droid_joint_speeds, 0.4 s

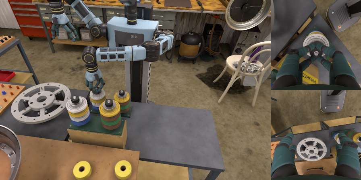R joints 13 136 16 108 -36 100 114, 329 -315 1168, 0 0 -100, 0 100 0, 112, tips 19 -66 131, 19 66 131, -19 66 131, -19 -66 131. L joints 102 -3 -95 66 -77 90 -148, 475 -81 952, 0 0 -100, -80 59 0, 0, tips 20 6 128, 19 -8 129, -19 -6 129, -19 9 130. Torso joints 622. Base. Camera 1119 346 1610, -71 -21 -67, -29 96 1

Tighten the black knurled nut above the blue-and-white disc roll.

[0.00, 0.00, 0.00, 0.00, 0.00, 0.00, 0.00, 0.00, 0.000, 0.000, 0.000, 0.000, 0.000, 0.000, 0.000, 0.000, 0.000, 0.000, 0.000, 0.000, 0.00, 0.01, 0.01, 0.01, -0.01, 0.00, -0.39, 0.73, 0.000, 0.054, 0.010, 0.000, -0.069, 0.018, 0.000, -0.068, 0.018, 0.000, 0.068, 0.018, 0.000, 0.000, 0.000, 0.000]
